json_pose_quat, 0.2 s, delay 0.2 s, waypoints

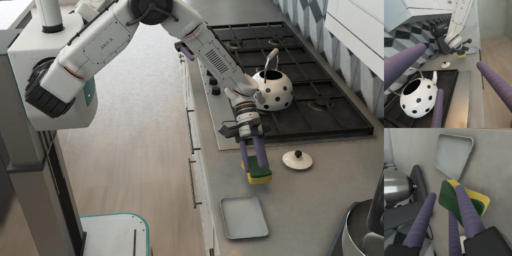R 635 -352 81, 8 -75 -65, -90 23 -38, 48. L 548 108 244, 36 -93 -7, -93 -35 -12, 116. Camera 392 -1215 814, 5 83 -56, 100 -9 -3
{"right": {"position": [0.635, -0.352, 0.081], "rotation": [0.190, 0.495, -0.762, 0.372], "gripper": 0.048}, "left": {"position": [0.548, 0.108, 0.244], "rotation": [0.351, 0.577, -0.450, 0.584], "gripper": 0.116}}

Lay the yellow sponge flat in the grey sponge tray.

{"right": {"position": [0.620, -0.383, 0.078], "rotation": [0.191, 0.495, -0.762, 0.372], "gripper": 0.046}, "left": {"position": [0.548, 0.109, 0.244]}}
